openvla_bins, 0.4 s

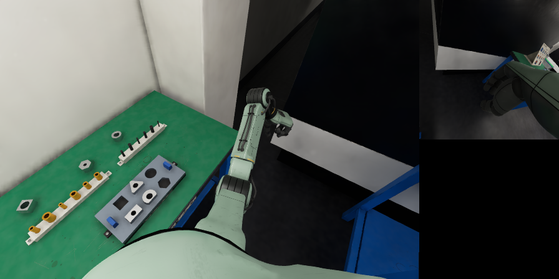R 292 -30 887, 0 64 77, 99 -13 10, 26, tips 20 34 149, 31 78 150, 8 79 150, -14 48 79. Base. Camera 772, 0 -63 -77

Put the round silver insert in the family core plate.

93 127 131 128 113 110 100 128 119 128 128 137 128 128 137 128 128 128 128 128 128 128
